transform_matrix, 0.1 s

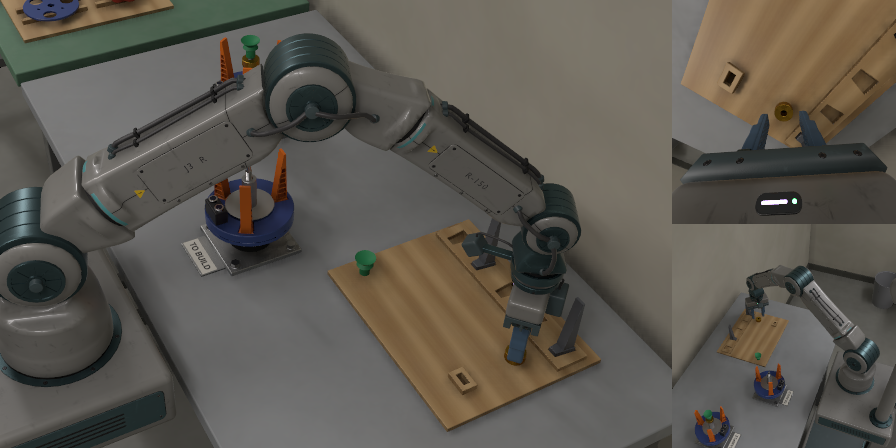R 627 -250 46, 0 0 -100, 75 66 0, 43. Base. Camera -85 -939 1113, 38 64 -67, 88 -48 4
matrix: -0.663 0.748 -0.002 0.627 0.748 0.663 -0.002 -0.250 0.000 -0.003 -1.000 0.046; gripper: 0.043
base: 0.000 0.000 0.000

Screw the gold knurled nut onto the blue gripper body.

matrix: -0.663 0.748 -0.002 0.626 0.748 0.663 -0.002 -0.249 -0.001 -0.003 -1.000 0.041
